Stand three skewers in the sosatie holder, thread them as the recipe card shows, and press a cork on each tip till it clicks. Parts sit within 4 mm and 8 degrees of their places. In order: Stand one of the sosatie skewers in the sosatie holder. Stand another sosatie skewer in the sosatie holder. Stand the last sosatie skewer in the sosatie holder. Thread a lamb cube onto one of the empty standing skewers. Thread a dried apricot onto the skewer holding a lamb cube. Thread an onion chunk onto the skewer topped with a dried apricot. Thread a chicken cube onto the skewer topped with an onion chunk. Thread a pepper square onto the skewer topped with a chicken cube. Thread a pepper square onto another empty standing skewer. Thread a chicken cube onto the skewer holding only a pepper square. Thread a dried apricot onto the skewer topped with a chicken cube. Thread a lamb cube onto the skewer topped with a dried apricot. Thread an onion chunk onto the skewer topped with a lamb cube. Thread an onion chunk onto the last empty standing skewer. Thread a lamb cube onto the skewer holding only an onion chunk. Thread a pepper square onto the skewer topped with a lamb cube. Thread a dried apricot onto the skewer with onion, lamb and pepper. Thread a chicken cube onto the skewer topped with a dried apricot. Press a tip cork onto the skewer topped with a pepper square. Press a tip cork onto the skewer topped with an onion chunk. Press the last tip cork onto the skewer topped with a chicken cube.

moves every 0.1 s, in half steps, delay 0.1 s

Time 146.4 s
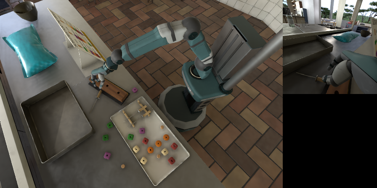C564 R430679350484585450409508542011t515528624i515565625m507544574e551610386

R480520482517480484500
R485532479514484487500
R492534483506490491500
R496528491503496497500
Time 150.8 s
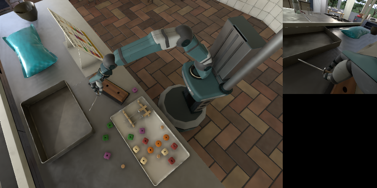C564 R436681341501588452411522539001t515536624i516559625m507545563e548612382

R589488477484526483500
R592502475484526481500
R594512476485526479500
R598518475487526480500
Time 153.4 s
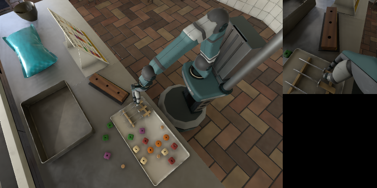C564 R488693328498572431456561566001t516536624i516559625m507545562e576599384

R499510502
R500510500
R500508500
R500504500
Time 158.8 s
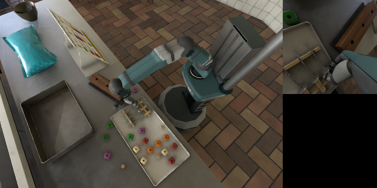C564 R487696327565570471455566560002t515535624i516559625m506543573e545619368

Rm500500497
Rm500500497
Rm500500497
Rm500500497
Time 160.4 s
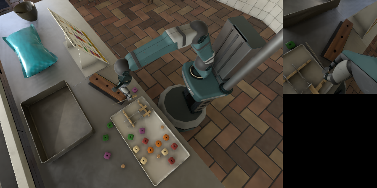C564 R477680334536581454442558557002t515535624i516559625m507545562e560606380

R472478528487512534500
R469482529487510534500
R469484531487510534500
R469486529487510534500
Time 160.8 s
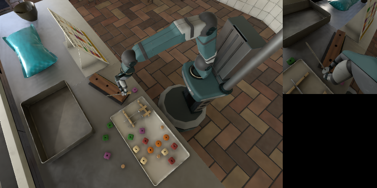C564 R470676339514582444434550557002t515535624i516559625m507545562e566602384

R469488529486512536500
R469490529486510536500
R469492531489510534500
R467496530489510534500
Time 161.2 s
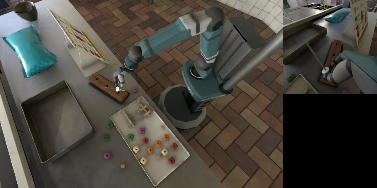C564 R462673345487575436427536558002t515535624i516559625m507545562e574599389

R467498530488510536500
R469500531488510536500
R469502529488510536500
R467504528489510534500
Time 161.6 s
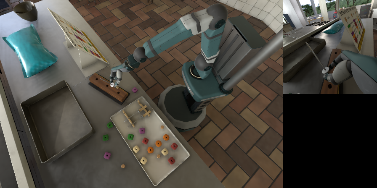C564 R454672350464563431423522560002t515535624i516559625m507545562e575599390

R467504528489508534500
R467504528488508536500
R470506527489508534500
R473508524492506529500
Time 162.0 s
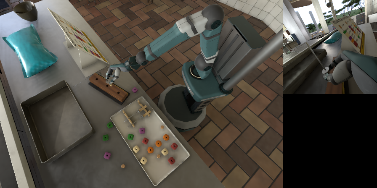C564 R448672355448548430423509563002t515535624i516559625m507545562e571600390

R479514517494504521500
R489520511497502512500
R496520505498502506500
R499512502
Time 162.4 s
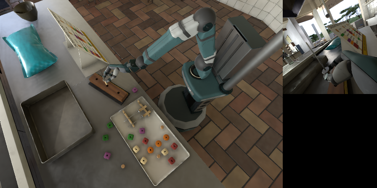C564 R443675359439536430424500565002t515535624i516559625m507545562e564603389

hold
hold
R500500500
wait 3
R498502499498500499500
R498506501497502497500
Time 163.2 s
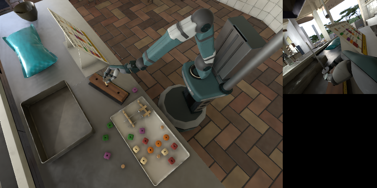C564 R443676359439536430424500565002t515535624i516559625m507545562e563603389

R498508501497502497500
R498510501497502497500
R498512499
R500514500
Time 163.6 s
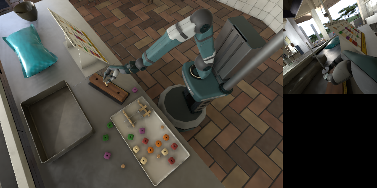C564 R442678359439535429425503566002t515535624i516559625m507545562e562604389

R502514501
R500512500
hold
R500502500
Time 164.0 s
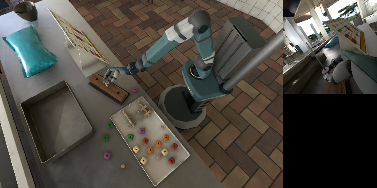C564 R442681359439535429425503566002t515535624i516559625m507545562e560604389

hold
hold
hold
R500508500
R500518500
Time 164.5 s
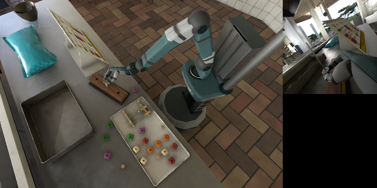C564 R442681359439535429425503566002t515535624i516559625m507545562e560604389

R500524500
R500526500
R500522500
R500520500
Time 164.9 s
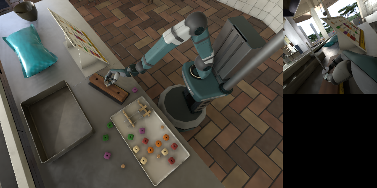C564 R442686359439535429425503566002t515535624i516559625m507545562e557606388

hold
hold
hold
R500500500t501506498i501493497
Rt500501500i500499500
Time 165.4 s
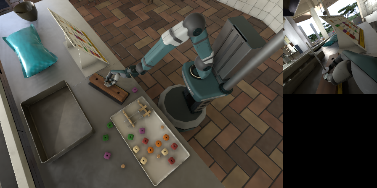C564 R442688359439535429425503566002t515535624i516559625m507545562e556607388

Rt500498500i500502500
Rt500496500i500504500
Rt500493500i500507500m500500502
Rt500493500m500499507
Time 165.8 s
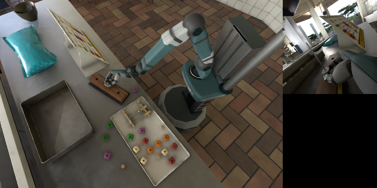C564 R442688359439535429425503566006t515532624i516562625m507545562e555607388

Rm500499505
Rm500499507
Rm500500505
Rt500500501m500500505
